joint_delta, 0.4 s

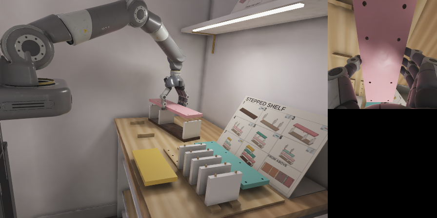R joints -12 59 17 61 -37 72 6, 731 247 158, 1 0 -100, 100 5 1, 103, tips 0 -66 176, 30 61 178, 0 61 178, -30 61 178. Torso joints 859. Base. Camera 122 -715 419, 48 84 -25, 88 -48 6

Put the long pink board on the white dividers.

R507520514500485478519485t500534498i500480499m500482500r500483499 T501 B500500500
